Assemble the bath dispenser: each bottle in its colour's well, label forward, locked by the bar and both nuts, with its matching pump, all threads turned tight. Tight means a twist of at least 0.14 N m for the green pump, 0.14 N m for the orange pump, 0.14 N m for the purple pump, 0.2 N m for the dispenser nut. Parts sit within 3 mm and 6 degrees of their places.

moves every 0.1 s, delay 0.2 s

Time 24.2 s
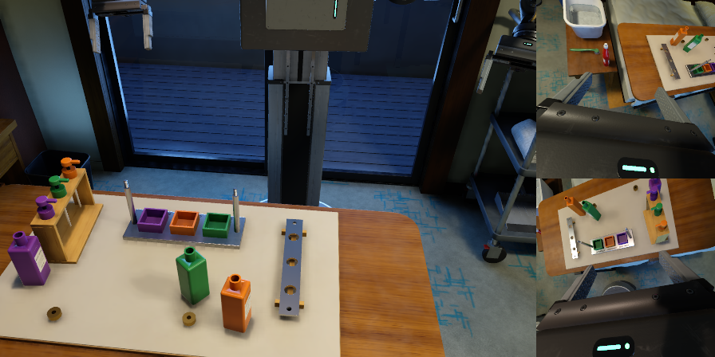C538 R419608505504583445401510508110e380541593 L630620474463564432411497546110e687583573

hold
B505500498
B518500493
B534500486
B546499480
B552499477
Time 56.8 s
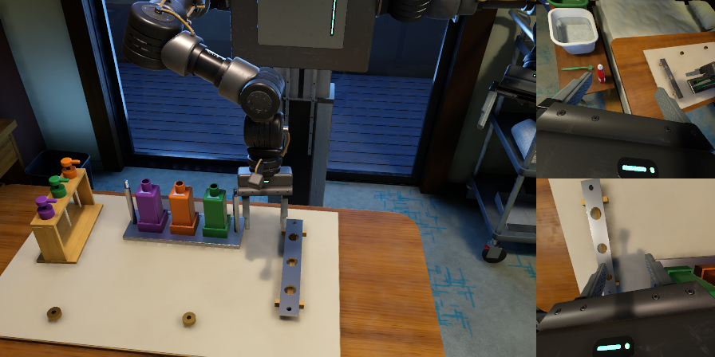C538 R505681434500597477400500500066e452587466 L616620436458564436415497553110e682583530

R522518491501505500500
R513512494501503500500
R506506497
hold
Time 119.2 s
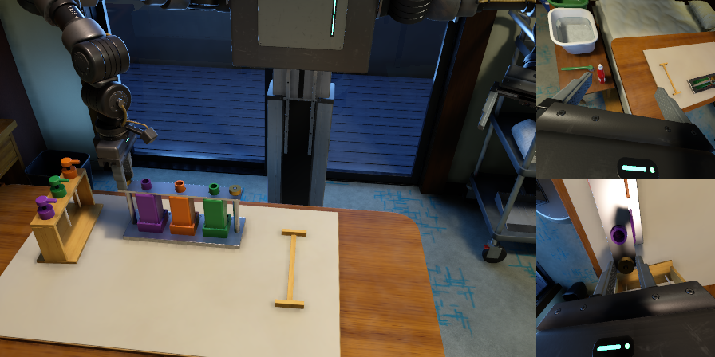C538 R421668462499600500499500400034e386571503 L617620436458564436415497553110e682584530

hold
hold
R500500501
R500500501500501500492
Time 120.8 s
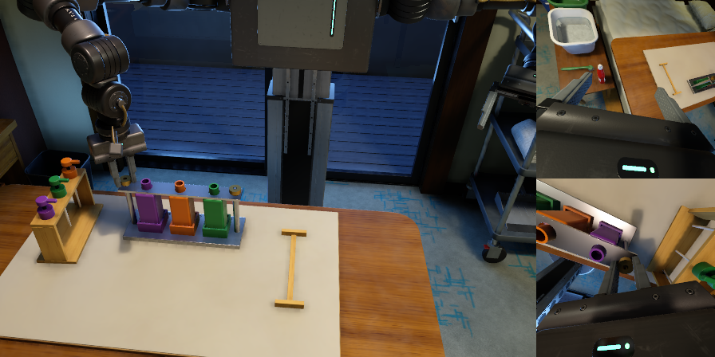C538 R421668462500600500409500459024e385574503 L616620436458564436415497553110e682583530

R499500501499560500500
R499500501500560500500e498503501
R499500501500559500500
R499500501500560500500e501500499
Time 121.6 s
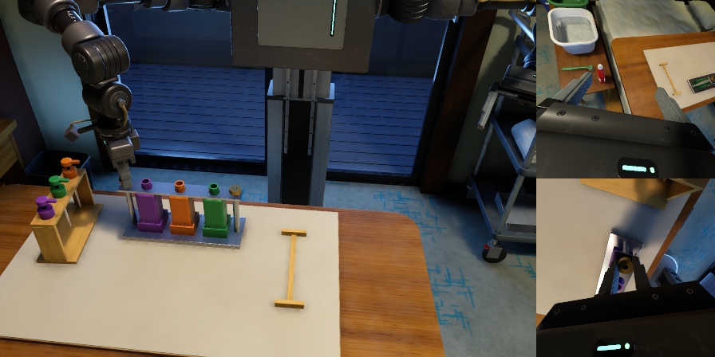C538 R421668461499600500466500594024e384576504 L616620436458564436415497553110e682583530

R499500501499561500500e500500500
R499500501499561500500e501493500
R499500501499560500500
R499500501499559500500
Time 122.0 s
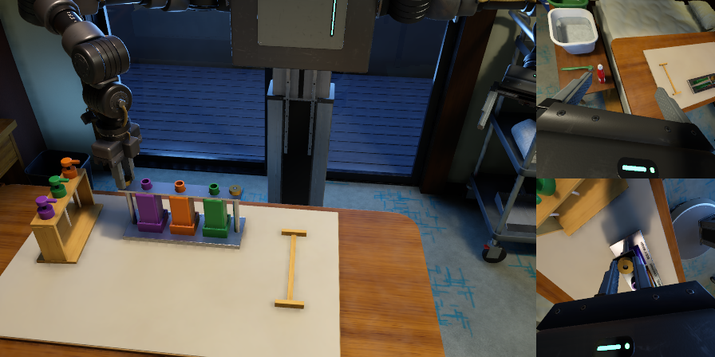C538 R421668461499600500545500589024e384577503 L616620436458564436415497553110e682583530

R499500501499560500500e499503501
R499500501499560500500
R499500501499560500500
R499500501499556500510
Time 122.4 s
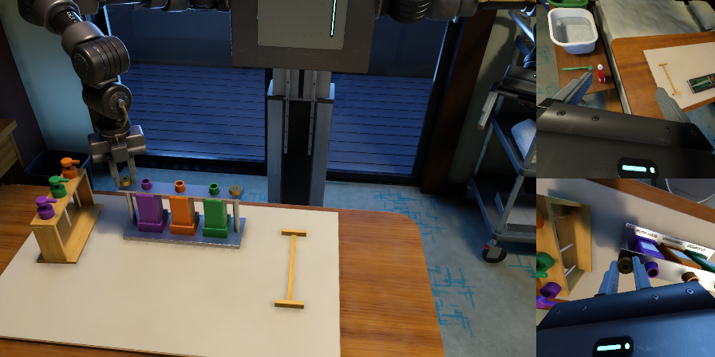C538 R421668461499600500596501528024e384577504 L616620436458564436415497553110e682584530

R499500501500538500500
hold
R500500501500503500500
R500500500499496500500
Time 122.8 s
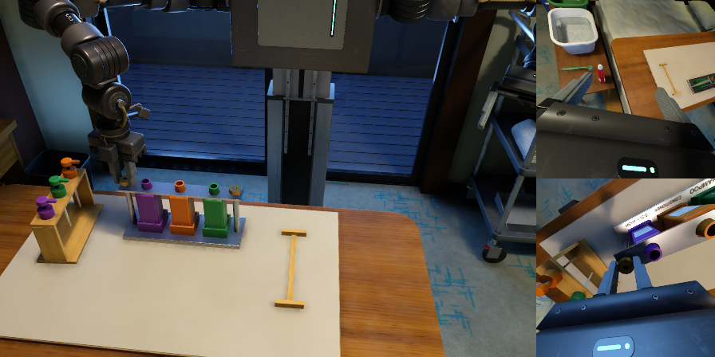C538 R421669462499600501594501465034e383579504 L616620436458564436415497553110e682584530

R500500500500478500500e500495500
R500500500500457500500
R501499500500445500500
R500500500500442501500e503495498
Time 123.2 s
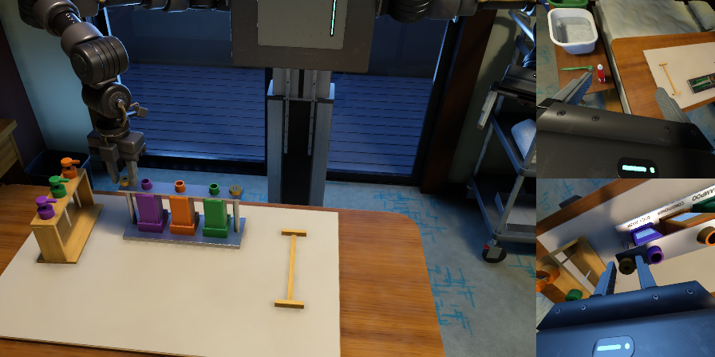C538 R420669462499600500599501483034e383578504 L616620436458564436415497553110e682583530

R500499500500441501500
R500500500500442500500
R500499500501442500500e501495499
R499500500501441500500
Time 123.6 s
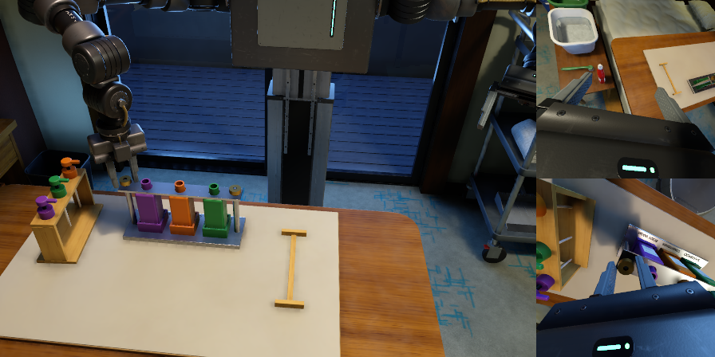C538 R421668462499600500582501558034e384576504 L616620436458564436415497553110e682584530

R500500500500441500500e502492499
R500500500500441500500
R500499500500442500500
R500499500500442501500
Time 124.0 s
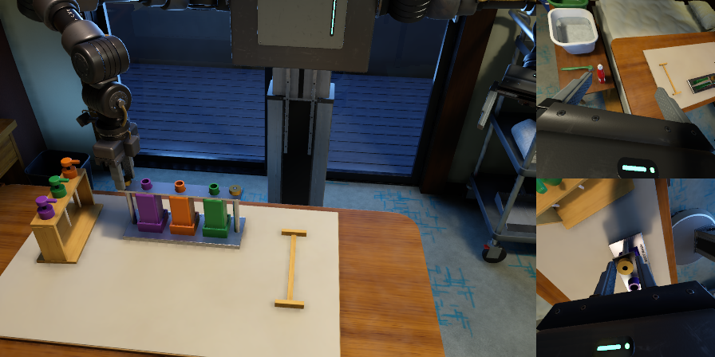C538 R421669462499600500505500600034e385574503 L616620436458564436415497553110e682583530

R500500500500442500500e502495499
R500500500500441500500
R500500500501442500500
R501500500500442501500e503493498
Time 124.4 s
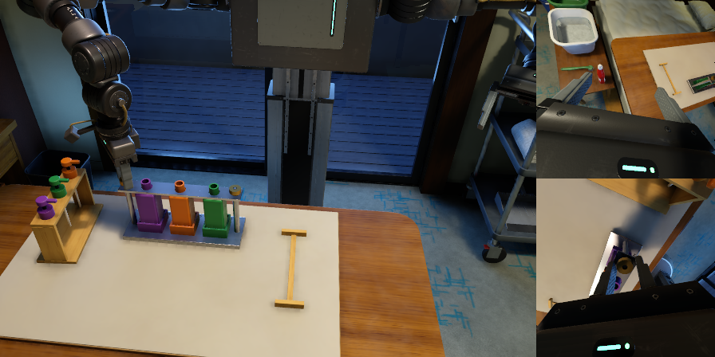C538 R421668462500600499432500574034e385572503 L616620436458564436415497553110e682583530

R501500500500442500500e501499499
R500499500500442500500
R499500501501442500500
R499500501500441500500
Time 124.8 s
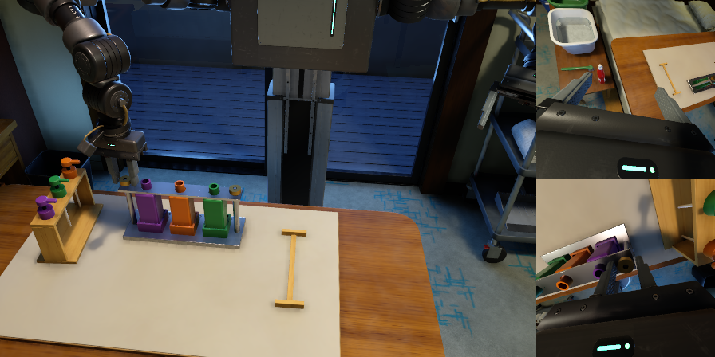C538 R421668462500600499401500513034e386571503 L616620436458564436415497553110e682583530

R500500500500442500500
R500499500500442500500e499501501
R500500500500442501500
R500500500500442501500
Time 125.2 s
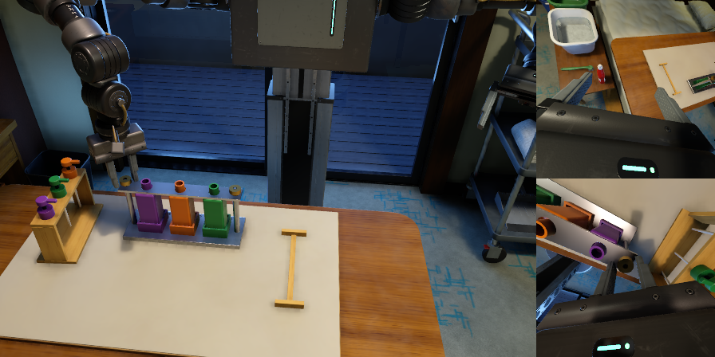C538 R421668462500600500428500430034e386570503 L616620436458564436415497553110e682583530

R500500500501441500500
R500500500501442500500
R500500500501441500500
R500499500500446500500
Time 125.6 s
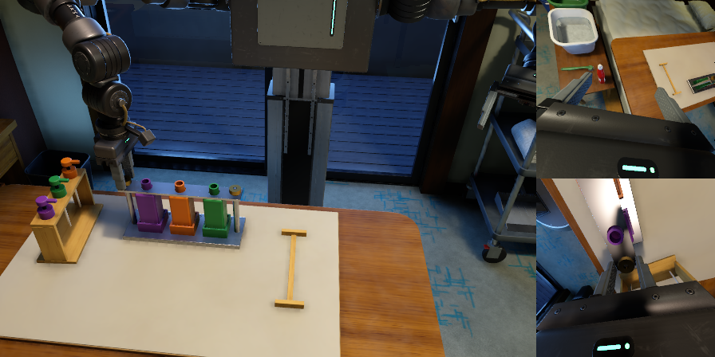C538 R421668462500600500500500400034e386570502 L616620436458564436415497553110e682583530

R500499500500464500500
R500500500500485500500
hold
R500500500500500500484
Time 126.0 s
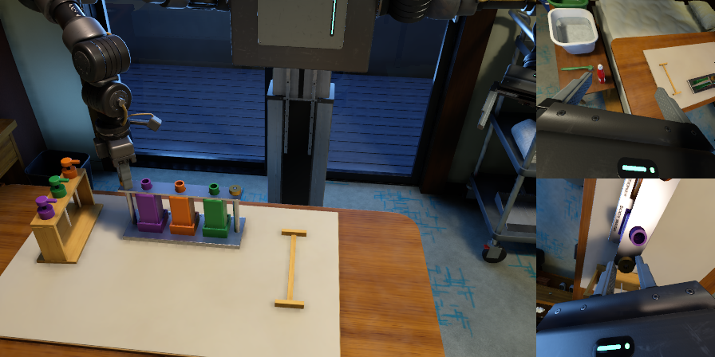C538 R421668462499600500549500413034e387569502 L616620436458564436415497553110e682583530

hold
hold
hold
R499500501
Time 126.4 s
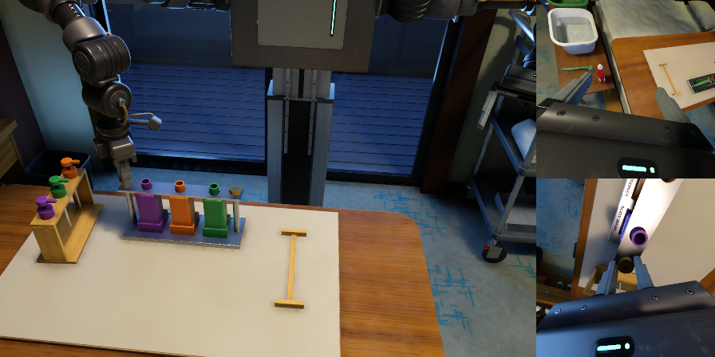C538 R421668462500600500549500413025e387569502 L616620436458564436415497553110e682583530

hold
R499500501500500500492
hold
hold
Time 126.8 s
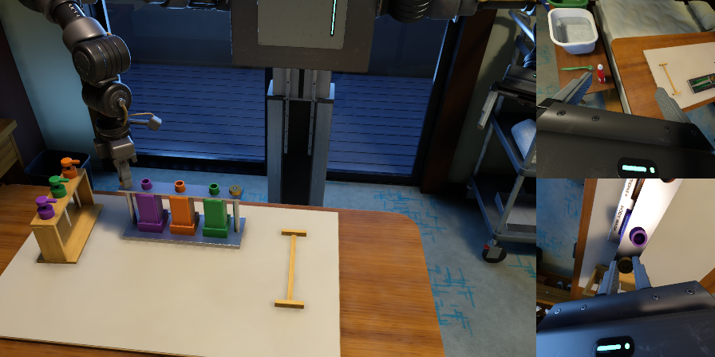C538 R421668462500600500549500413024e386569502 L616620436458564436415497553110e682583530

R499500501500522500500
R499500501500544500500
R499500501500557500500e498505501
R499500501500559500500
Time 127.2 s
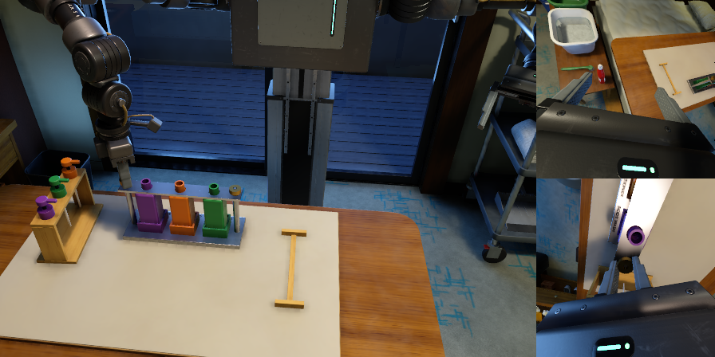C538 R421668462500600500525500403024e386570503 L616620436458564436415497553110e682583530

R499500501500559500500
R499500501500559500500e498503502
R499500501500559500500
R499500501500559500500
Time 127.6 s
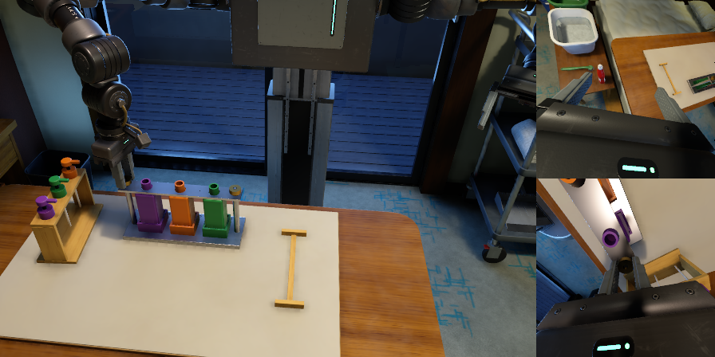C538 R421668461500600500457500410024e386572503 L616620436458564436415497553110e682583530

R499500501500558500500
R500500501499559500500
R500500501499559500500e498504502
R500500501500559500500
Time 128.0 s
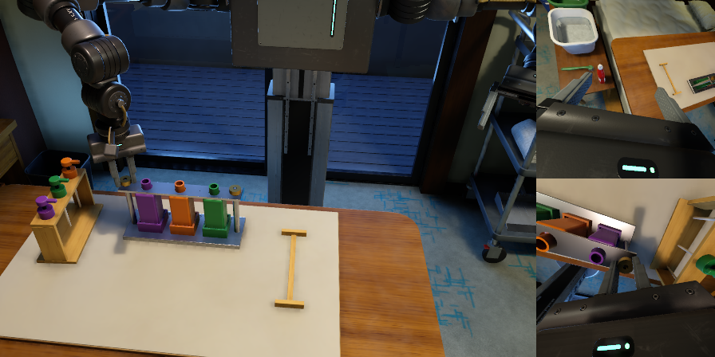C538 R421668461500600500403500477024e385574503 L616620436458564436415497553110e682584530

R500500501500558500500
R500500501500559500500
R500500501500559500500e498503501
R500500501500559500500
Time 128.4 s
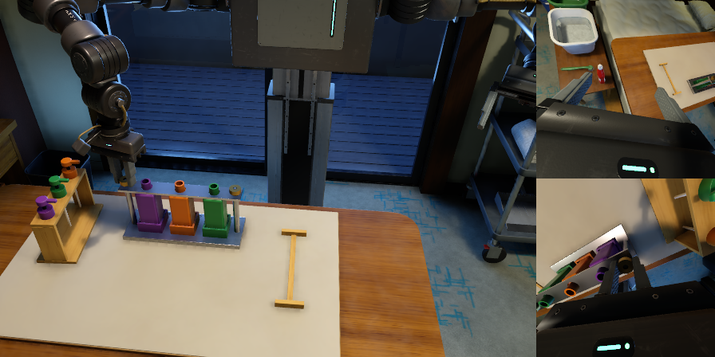C538 R421668461500600500416500554024e384576504 L616620436458564436415497553110e682584530

R500500501500558500500e500500500
R500500501499558500500e501495500
R500500501499558500500
R500500501499558499500
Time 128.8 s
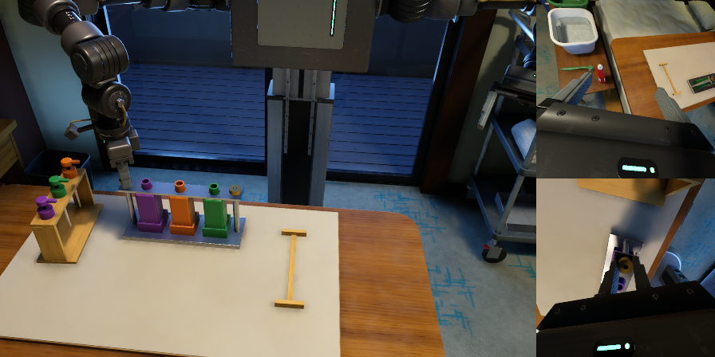C538 R421668461500600500471500596024e384577504 L616620436458564436415497553110e682583530

R500500501500558499500e499503501
R500500501500558499500
R500500501500558500500e501496499
R500500501500558500500e500496500
